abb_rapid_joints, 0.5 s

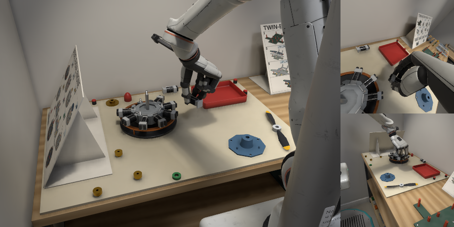R joints -12 17 109 -57 55 92, 647 28 115, 9 13 -99, 44 -90 -8, 19, tips 21 47 176, 33 87 178, 9 86 177, -14 60 80, -31 59 72. Torso joints 508. Base. Camera -248 370 628, 82 -24 -52, -29 -96 -2
MoveAbsJ [-12.2,16.6,108.8,-57.2,55.1,92.1], vmax, fine, tool0;
g_MoveTo 18.9;
Set_thumb [21.3,46.6,176.0];
Set_index [33.1,87.1,177.7];
Set_middle [8.5,86.5,177.1];
Set_ring [-14.5,59.9,79.7];
Set_little [-31.1,59.2,72.3];
Set_torso [507.9];
Set_base [0.0,0.0,0.0];

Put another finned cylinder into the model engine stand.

MoveAbsJ [-18.7,24.9,87.5,-49.1,66.2,77.6], vmax, fine, tool0;
g_MoveTo 3.6;
Set_thumb [23.3,70.5,168.0];
Set_index [31.3,74.7,173.7];
Set_middle [8.1,76.3,172.9];
Set_ring [-14.4,59.7,79.5];
Set_little [-30.5,59.1,72.2];
